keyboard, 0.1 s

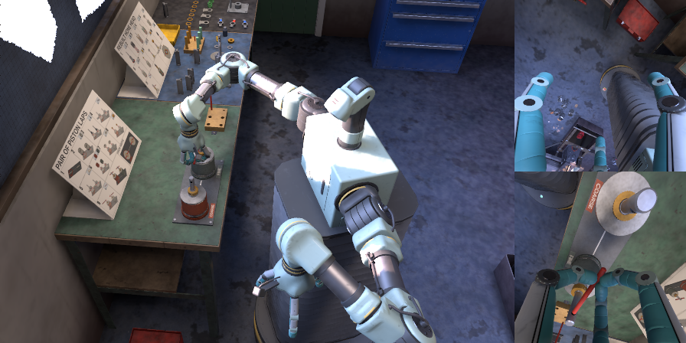R -208 1224 1182, 1 100 7, -99 0 14, 4, tips 0 -14 133, 6 5 133, -6 5 132. L 98 1005 524, 0 100 0, -87 0 49, 142, tips 0 82 147, 71 -41 147, -71 -41 147. Base. Camera 1390, 1 73 68, 100 -2 0

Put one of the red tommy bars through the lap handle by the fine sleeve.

R> d1 w3 x4
